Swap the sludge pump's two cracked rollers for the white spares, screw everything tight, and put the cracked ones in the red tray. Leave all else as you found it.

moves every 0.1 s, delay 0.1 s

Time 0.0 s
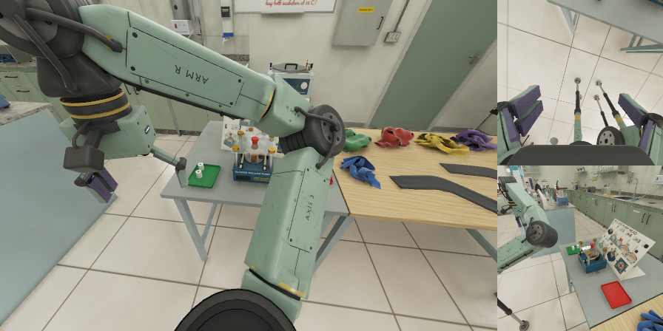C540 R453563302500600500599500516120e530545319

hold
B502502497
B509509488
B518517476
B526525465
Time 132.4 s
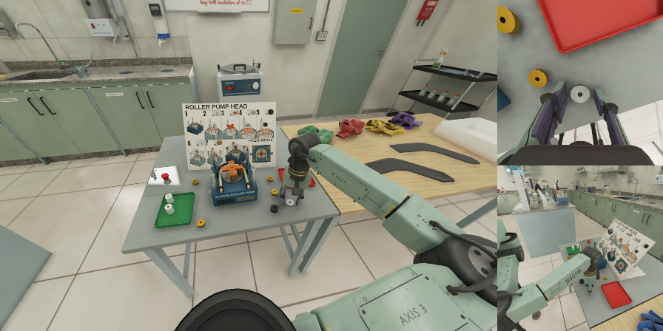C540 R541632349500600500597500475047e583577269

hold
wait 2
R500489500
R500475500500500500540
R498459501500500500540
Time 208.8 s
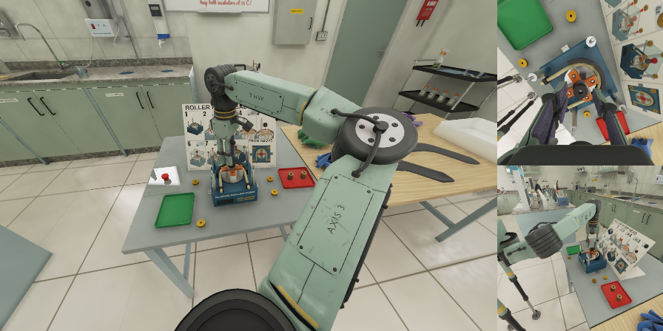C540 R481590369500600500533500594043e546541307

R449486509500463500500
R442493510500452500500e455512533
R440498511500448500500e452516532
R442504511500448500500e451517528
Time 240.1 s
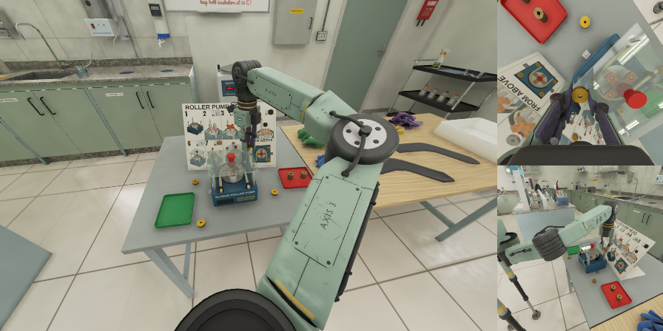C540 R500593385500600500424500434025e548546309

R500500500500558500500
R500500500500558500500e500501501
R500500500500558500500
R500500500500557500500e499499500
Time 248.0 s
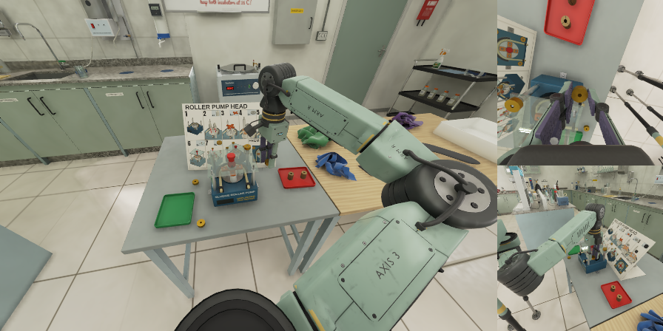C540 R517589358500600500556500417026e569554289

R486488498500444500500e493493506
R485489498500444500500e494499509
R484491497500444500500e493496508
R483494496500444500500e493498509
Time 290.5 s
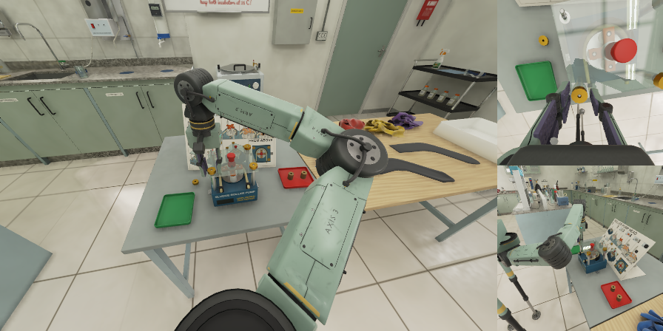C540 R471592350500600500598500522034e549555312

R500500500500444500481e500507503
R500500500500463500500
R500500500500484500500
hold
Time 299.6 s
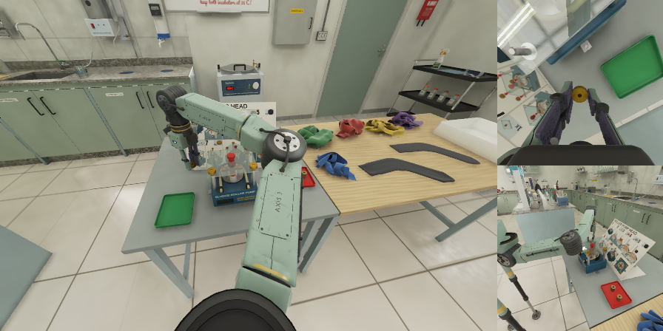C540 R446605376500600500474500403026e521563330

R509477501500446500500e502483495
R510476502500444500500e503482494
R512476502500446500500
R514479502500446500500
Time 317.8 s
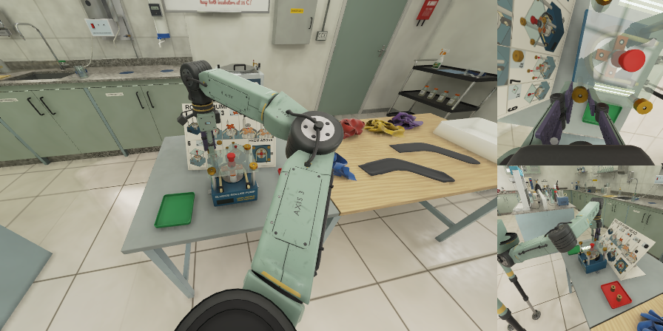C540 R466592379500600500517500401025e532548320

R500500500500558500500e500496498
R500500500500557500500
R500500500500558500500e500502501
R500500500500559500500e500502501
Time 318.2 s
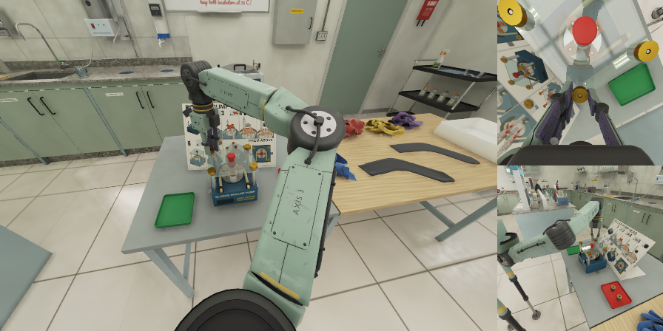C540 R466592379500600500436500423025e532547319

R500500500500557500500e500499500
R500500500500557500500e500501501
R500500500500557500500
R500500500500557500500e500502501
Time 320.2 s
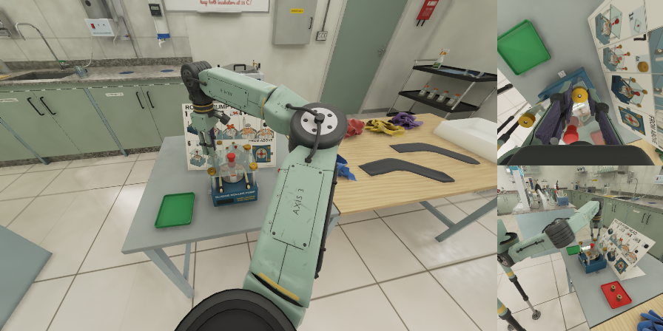C540 R466593379500600500533500594027e532545318

hold
hold
hold
R500495500500500500506
R500486500
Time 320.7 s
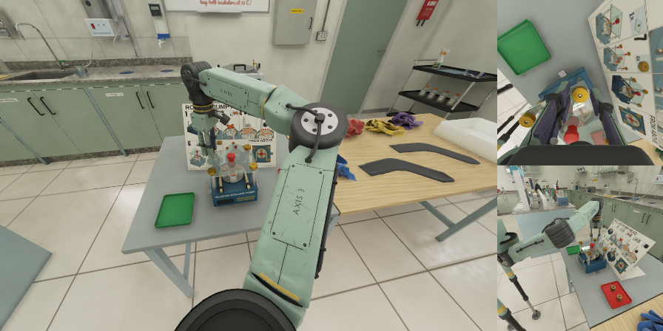C540 R466593379500600500533500594035e532545318

R495478496500496500525
R488473489500489500500
R479470481500478500500
R472466474500469499500
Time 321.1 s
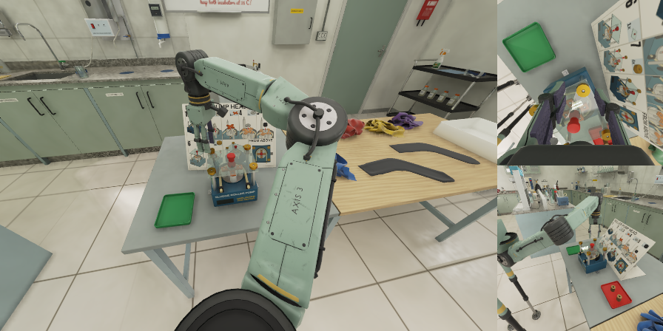C540 R462583376500600500522500598059e528540317

R469467472500464499500
R470470473499461500500
R477479479499467500500
R483487485500475500500
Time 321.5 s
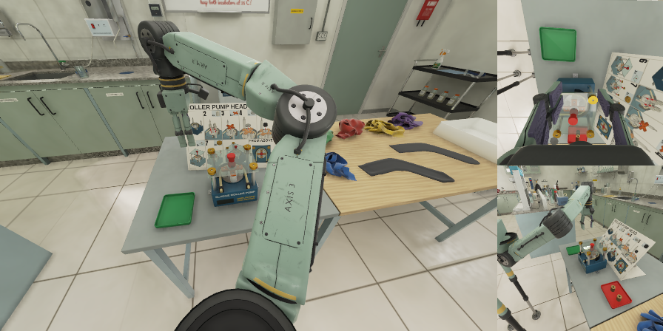C540 R450569365500600500469500595060e521537318

R489494490500484500500
hold
hold
hold
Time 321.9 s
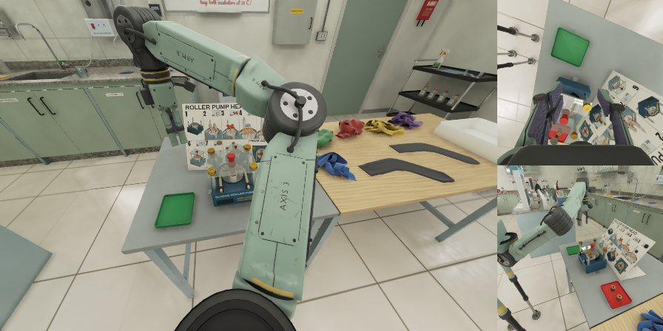C540 R446567361500600500452500588060e519537318

hold
hold
hold
hold
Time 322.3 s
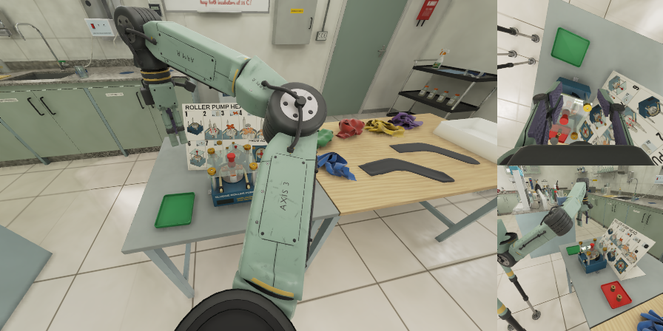C540 R446567361500600500452500588060e519537318

hold
hold
hold
hold
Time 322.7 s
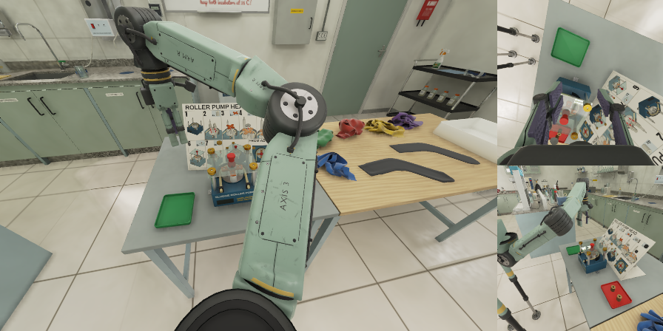C540 R446567361500600500452500588060e519537319

done
